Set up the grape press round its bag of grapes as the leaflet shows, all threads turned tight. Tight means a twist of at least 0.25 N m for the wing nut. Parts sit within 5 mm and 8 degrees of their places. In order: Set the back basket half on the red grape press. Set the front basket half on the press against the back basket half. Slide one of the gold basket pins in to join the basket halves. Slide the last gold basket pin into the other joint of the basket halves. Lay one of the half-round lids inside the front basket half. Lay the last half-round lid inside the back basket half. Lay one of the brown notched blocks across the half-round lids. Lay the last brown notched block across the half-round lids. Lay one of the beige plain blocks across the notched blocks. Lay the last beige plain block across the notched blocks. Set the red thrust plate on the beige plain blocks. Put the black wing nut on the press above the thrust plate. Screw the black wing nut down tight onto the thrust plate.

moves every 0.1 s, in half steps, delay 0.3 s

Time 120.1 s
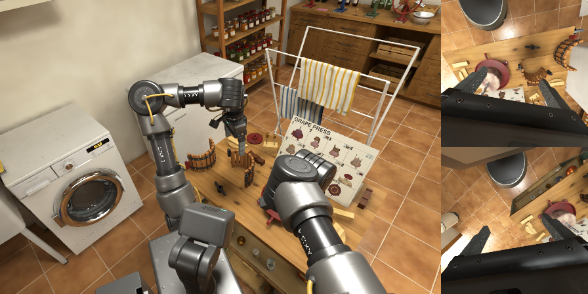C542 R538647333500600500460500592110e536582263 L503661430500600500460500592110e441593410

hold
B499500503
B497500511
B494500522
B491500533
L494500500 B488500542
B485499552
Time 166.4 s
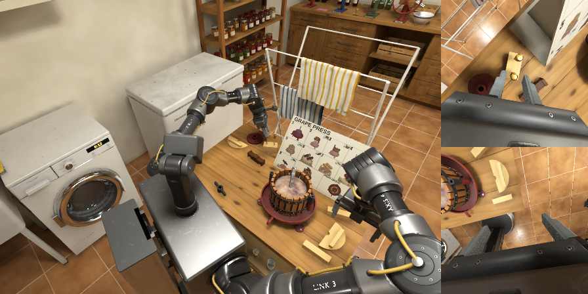C542 R591682353500600500571500429110e579611292 L551728523534594493480500402034e474650495

L498510499
L500508500
hold
hold
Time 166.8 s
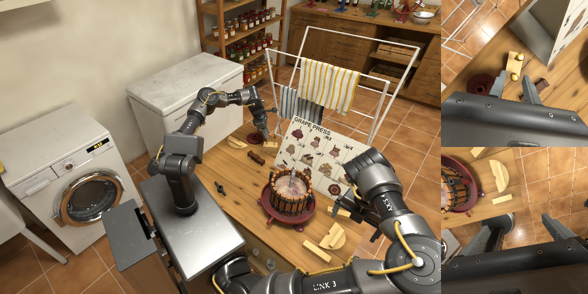C542 R591682353500600500571500429110e579611292 L551730523534594493480500402034e474651495

hold
L501498498500500500495
hold
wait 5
L500500500500500500495
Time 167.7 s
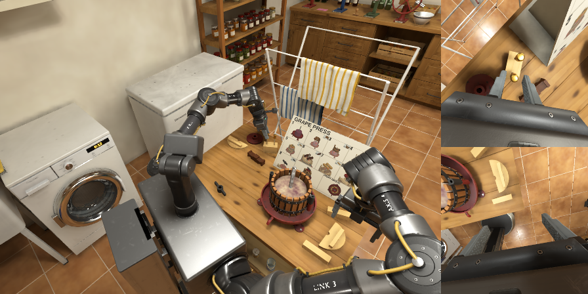C542 R591682353500600500571500429110e579611292 L551731523534594493480500402034e474652495

hold
L498500499500500500495
hold
L500500500500500500495
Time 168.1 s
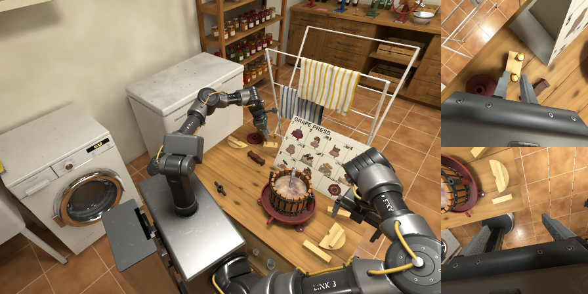C542 R591682353500600500571500429110e579611292 L551731523534594493480500402024e474652495

hold
L500500500500500500495
hold
hold
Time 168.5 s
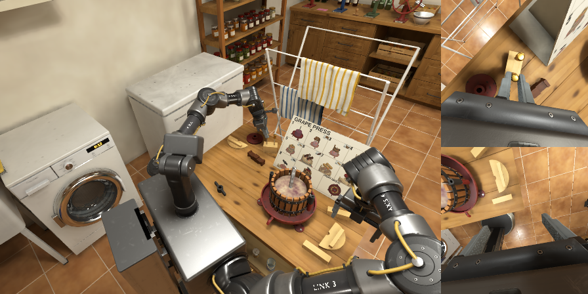C542 R591682353500600500571500429110e579611292 L551731523534594493480500402015e474652495

L500492500
L500476500
L500456500
L500438500
L500426494500502500500
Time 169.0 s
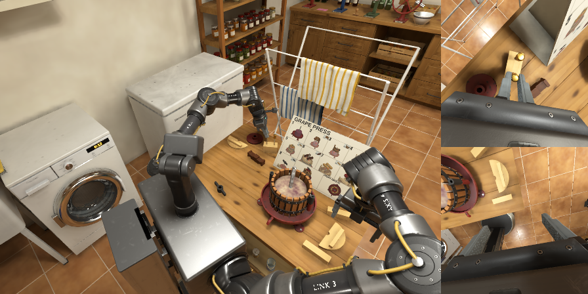C542 R591682353500600500571500429110e579611292 L551730523534594493480500402014e474652495

L499424483500506500500
L497428461499514502500
L496432430499526502500
L493436400500538500500
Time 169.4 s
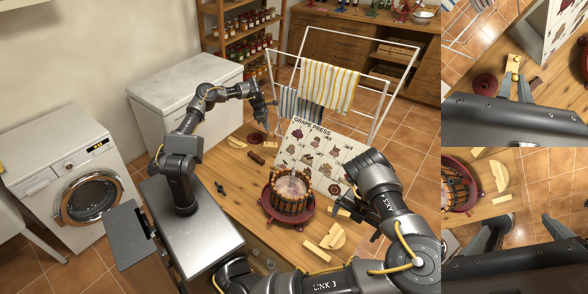C542 R591682353500600500571500429110e579611292 L551717522534594493479500402014e473645493

L490448380500546500500
L490456372500548500500
L491464370499550502500
L489466369499550502500
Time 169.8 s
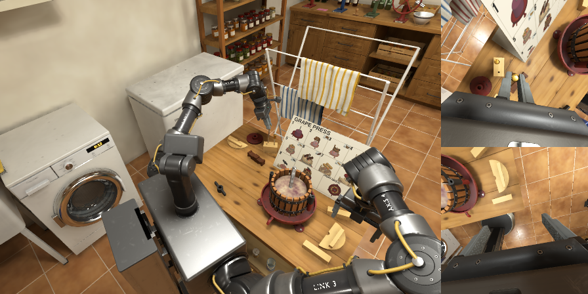C542 R591682353500600500571500429110e579611292 L550703506532594486459500409014e470635491

R500500500 L489466371498550501500
L489466369498550501500
L489466369498550501500e517464470
L489468376500548500500e521464466
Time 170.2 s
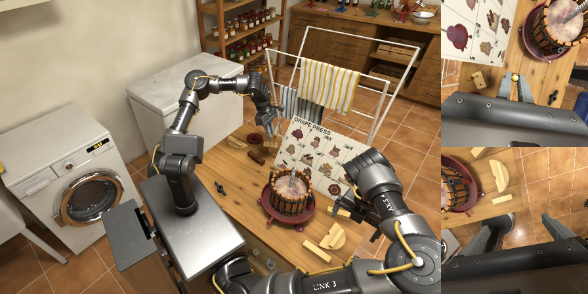C542 R591682353500600500571500429110e579611292 L547695476523594475427500432014e467626487

L491472391500542500500e522470469
L495478413498534499500e523478473
R500500500 L496486443498522501500
L497492468498512501500
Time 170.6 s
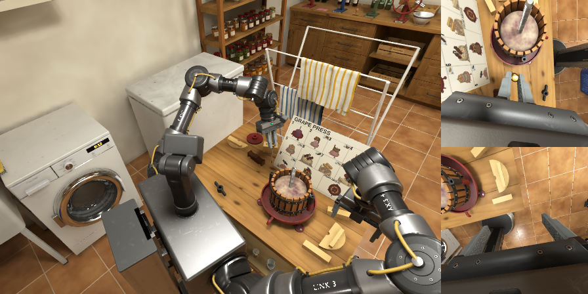C542 R591682353500600500571500429110e579611292 L545689453515594470410500457014e470620482

L498496485498506499500
L500498494500504500500
hold
L501498498500500500500
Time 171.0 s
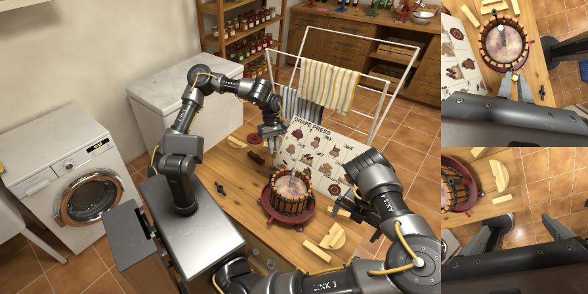C542 R591682353500600500571500429110e579611292 L545686442510594467405499470014e474616478

hold
hold
hold
hold
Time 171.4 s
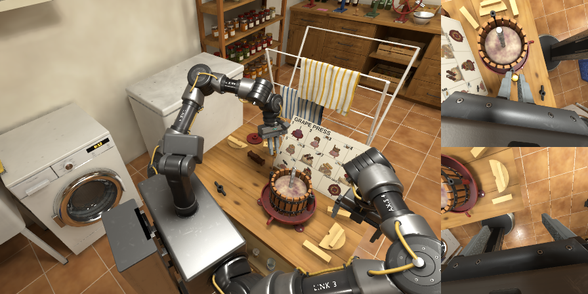C542 R591682353500600500571500429110e579611292 L545686442509594467404499471014e474616478

hold
L498502499498500499500
L496504499496500499500
L496508499
L498512499
L498516499
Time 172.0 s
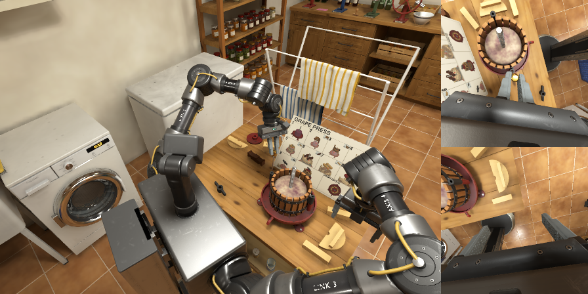C542 R591682353500600500571500429110e579611292 L544686442510594466404500471014e474616478

L499520498
L500524500
L500528500
L500534500
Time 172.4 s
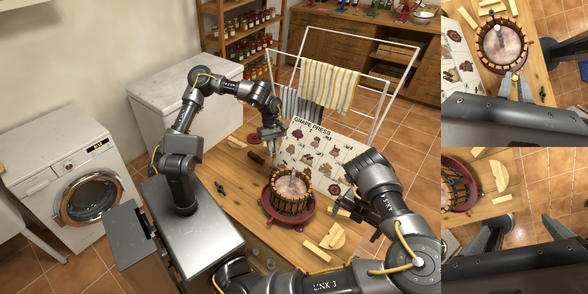C542 R591682353500600500571500429110e579611292 L544690441510593466404499471014e474619480

L500540500
L500542500
L500538500
L500534500
